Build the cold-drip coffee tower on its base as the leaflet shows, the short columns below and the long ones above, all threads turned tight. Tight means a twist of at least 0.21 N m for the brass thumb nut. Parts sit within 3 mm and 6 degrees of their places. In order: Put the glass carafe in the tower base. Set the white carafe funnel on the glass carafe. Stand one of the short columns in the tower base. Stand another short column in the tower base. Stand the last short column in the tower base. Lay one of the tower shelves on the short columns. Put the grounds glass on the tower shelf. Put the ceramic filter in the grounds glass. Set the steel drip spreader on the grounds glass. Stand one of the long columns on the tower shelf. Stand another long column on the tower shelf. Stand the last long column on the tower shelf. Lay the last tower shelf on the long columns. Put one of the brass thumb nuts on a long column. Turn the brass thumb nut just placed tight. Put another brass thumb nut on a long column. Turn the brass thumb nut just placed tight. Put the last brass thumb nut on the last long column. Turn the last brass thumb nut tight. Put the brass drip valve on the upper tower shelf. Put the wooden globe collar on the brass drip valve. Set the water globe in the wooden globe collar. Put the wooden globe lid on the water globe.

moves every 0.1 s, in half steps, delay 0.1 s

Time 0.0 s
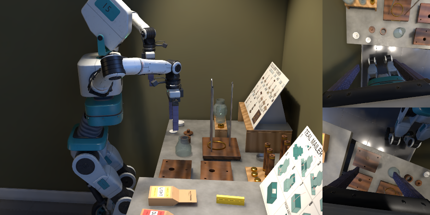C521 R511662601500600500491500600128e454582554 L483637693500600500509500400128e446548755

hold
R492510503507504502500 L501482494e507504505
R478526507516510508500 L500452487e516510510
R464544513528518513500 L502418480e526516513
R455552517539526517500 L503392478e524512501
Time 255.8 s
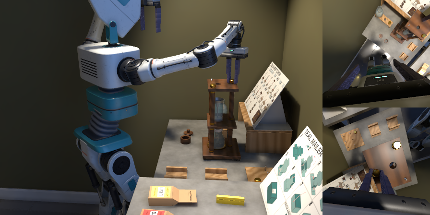C521 R586626643500600500432500573027e545579583 L486566690500600500561500421128e424529721

R503500500500614500500e498492501
R503500500500612500500
R503500500500612500500
R503500500500614500500e498494501
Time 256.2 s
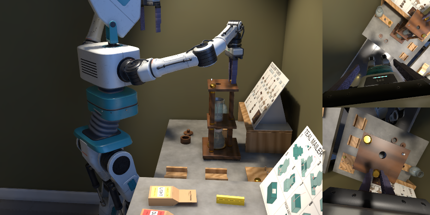C521 R586626643500600500510500600027e545578583 L485566690500600500561500421128e424529720

R502500499500614500500
R502500499500614500500
R502500499500614500500e497492500
R502500499500612500500
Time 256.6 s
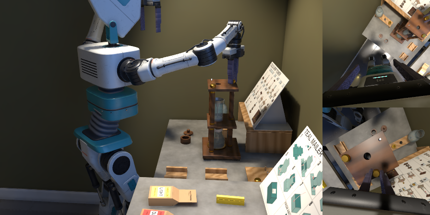C521 R586626643500600500582500558027e544577583 L486566690500600500561500421128e424529720

R502500499500612500500
R502500499500606500512
R502500499500566500500e498496497
R502500499500524500500
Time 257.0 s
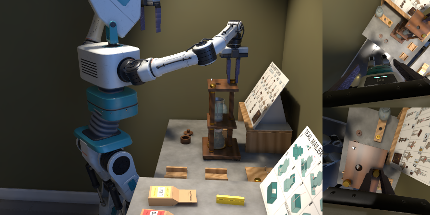C521 R586626643500600500600500491027e544576584 L486566690500600500561500421128e424529720

hold
hold
hold
R500500500500492500500
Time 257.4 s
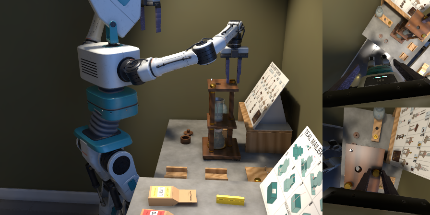C521 R586626643500600500599500489039e544576583 L486566690500600500561500421128e424529721

R500500500500452500500
R500502500500410500500e500502500
R500502500500390500500
R500498500500388500500
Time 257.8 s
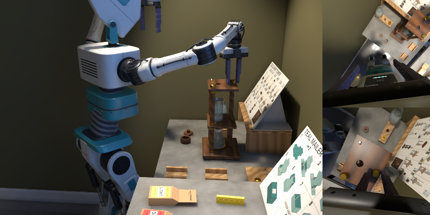C521 R586626643500600500590500544039e544577583 L486566690500600500561500421128e424529720

R500500500500388500500
R500500500500386500500e501498502
R498500501500386500500
R498498501500388500500
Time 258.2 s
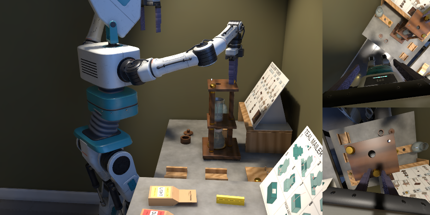C521 R586626643500600500526500597039e544578583 L486566690500600500561500421128e424529720

R500502500500388500500
R500500500500386500500e501502502
R500500500499386498500
R500500500499388498500
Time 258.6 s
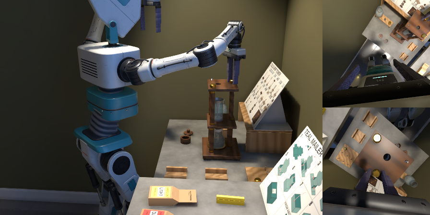C521 R586626643500600500444500583039e545579583 L486566690500600500561500421128e424529721

R500502500500388500500
R500500500500388500500e500500500
R500500500500388500500
R498500501500386500500
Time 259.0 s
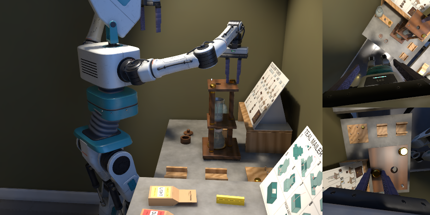C521 R586626643500600501401500513039e545580584 L486566690500600500561500421128e424529720

R500500500499386498500
R500500500499388498500e499500498
R499500498500388500500
R500500500500394500477
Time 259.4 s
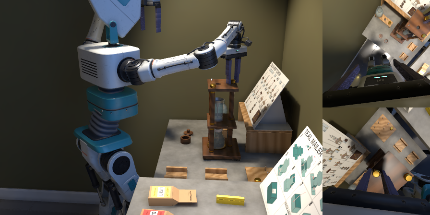C521 R586626643500600500425500434039e545581584 L486566690500600500561500421128e424529720

R502500499500434500500
R500500500500476500500
hold
hold
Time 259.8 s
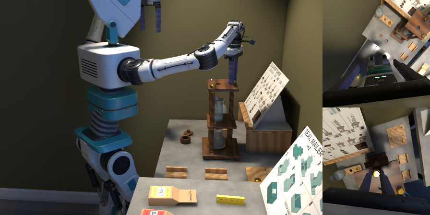C521 R586626643500600500448500415027e546582584 L486566690500600500561500421128e424529720

hold
R500500500500548500500e496494495
R500500500500596500500
R500500500500612500500
R500500500500612500500e498494497
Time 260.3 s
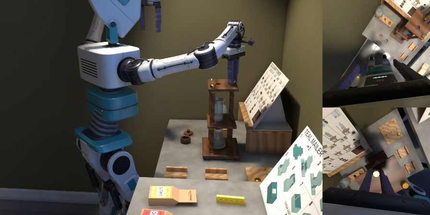C521 R586626643500600500415500447027e546581584 L486566690500600500561500421128e424529721

R500500500500614500500
R500500500500614500500
R500500500500612500500
R501500502500612500500e497492500
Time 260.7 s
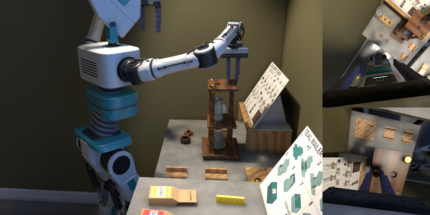C521 R586626643500600500404500529027e545580584 L486566690500600500561500421128e424529721

R501500502500614500500
R503500500500614500500
R503500500500612500500
R503500500500612500500e497492500
